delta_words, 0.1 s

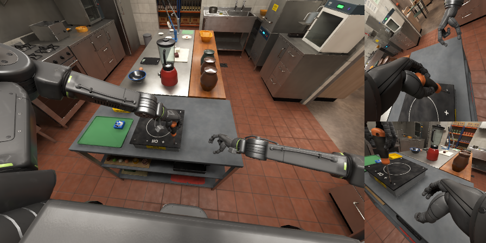R 152 548 275, -52 85 -8, -15 -1 99, 44, tips 12 11 104, 20 67 105, 5 68 105, -8 34 55, -18 33 50. L -39 466 330, -3 100 -3, -84 -4 -54, 24, tips 14 -20 104, 20 -55 105, 4 -58 105, -9 -36 47, -18 -35 43. Base. Head 6 51. Camera 721, 0 78 62, 100 0 0

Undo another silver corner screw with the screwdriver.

R right 1 tipaway 0 open 1t500500500i500500500m500500500r500500500l500500500 L right 3 up 4 away 7 tipaway 1 cw 21 tipright 2 close 15t500480494i499507498m500512496r500501500l500500500 B500500500
